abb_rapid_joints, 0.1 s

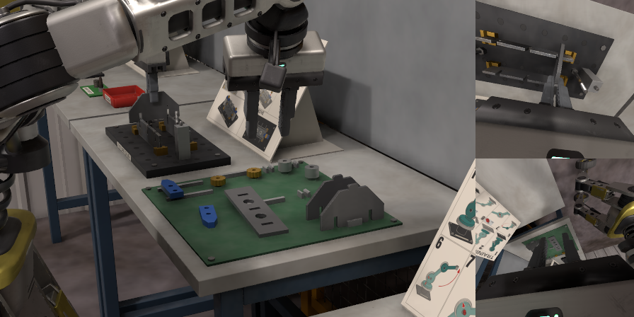R joints 137 65 -121 98 -48 90 -63, 399 -278 1128, -4 40 -92, -100 -8 1, 30. L joints 64 103 -77 67 -79 80 -19, 225 700 936, 0 0 -100, -30 96 0, 6. Torso joints 410. Base. Camera 294 -1198 1395, 7 95 -32, 100 -8 -4
T_ROB_R: MoveAbsJ [137.5,65.1,-120.8,98.2,-48.2,90.2,-62.7], vmax, fine, tool0;
T_ROB_R: g_MoveTo 29.9;
T_ROB_L: MoveAbsJ [63.9,103.4,-77.5,67.4,-79.3,80.4,-19.1], vmax, fine, tool0;
T_ROB_L: g_MoveTo 5.9;
Set_torso [409.8];
Set_base [0.0,0.0,0.0];

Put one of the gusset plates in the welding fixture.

T_ROB_R: MoveAbsJ [137.5,65.2,-120.9,98.2,-48.3,90.2,-62.7], vmax, fine, tool0;
T_ROB_L: MoveAbsJ [63.7,103.4,-78.1,67.5,-78.9,79.6,-19.0], vmax, fine, tool0;
T_ROB_L: g_MoveTo 0.0;
Set_base [-0.3,0.0,0.0];
